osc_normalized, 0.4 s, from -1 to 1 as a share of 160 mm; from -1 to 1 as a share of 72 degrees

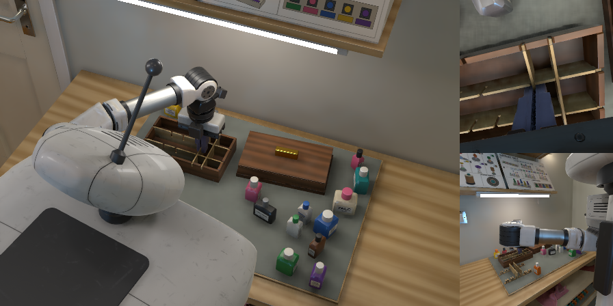R 717 211 51, 0 0 -100, 15 -99 0, 2. Base. Camera -230 -414 1303, 58 33 -75, 51 -86 1

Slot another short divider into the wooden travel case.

[-0.001, 0.000, -0.008, 0.000, 0.000, 0.000, 0.75, 0.000, 0.000, 0.000]
